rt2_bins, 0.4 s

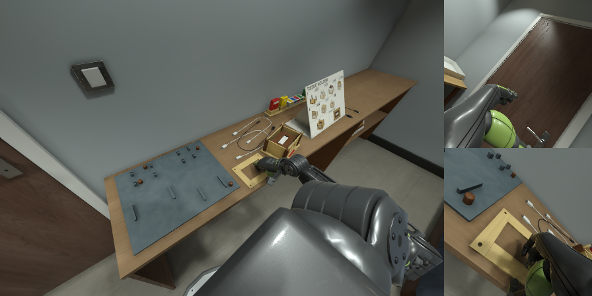R 288 -480 7, 3 -9 -100, 100 -7 3, 27, tips 16 18 106, 16 76 108, 6 43 75, -10 40 66, -21 39 59. L 254 436 388, 90 -44 0, -42 -85 -33, 96, tips 15 12 123, 21 -106 124, 4 -106 125, -13 -107 122, -28 -104 102. Base. Head -40 45. Camera 80 -53 633, 54 -45 -71, -64 -77 0

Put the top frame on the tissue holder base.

0 128 128 121 128 128 128 185 128 128 128 128 128 128 128 128 128 128 128 128 128 128 128 128 128 128 128 128 128 0 128 128 128 128 128 128 128 128 128 128 128 128 128 128 128 128 128 128 128 128
